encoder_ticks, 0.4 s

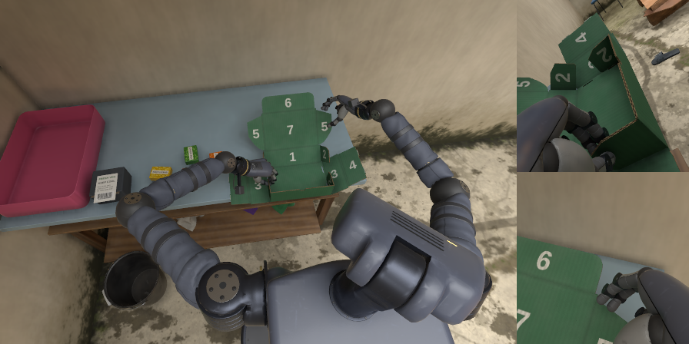R joints 61 34 -51 76 67 -50 34, 709 -129 175, 8 55 -83, 99 7 14, 62, tips 15 8 124, 24 85 125, 6 86 125, -10 41 66, -21 39 59. L joints 77 50 -100 98 116 -34 -52, 504 115 45, 3 -17 -98, -20 96 -17, 0, tips 17 -46 122, 21 -57 123, 3 -60 123, -10 -40 66, -21 -39 60. Torso joints 653. Base. Camera -15 152 972, 52 -1 -85, -5 -100 -2
2745,2431,1469,2914,2809,1481,2436,62,15,8,124,24,85,125,6,86,125,-10,41,66,-21,39,59,2923,2616,913,3159,3372,1657,1455,0,17,-46,122,21,-57,123,3,-60,123,-10,-40,66,-21,-39,60,653,0,0,2048

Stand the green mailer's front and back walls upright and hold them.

2762,2353,1500,2716,2923,1526,2239,63,16,9,124,24,86,125,6,86,125,-10,41,66,-21,39,59,2919,2612,907,3156,3365,1664,1457,0,20,-70,109,20,-43,117,5,-49,117,-10,-40,66,-21,-39,60,653,0,0,2048
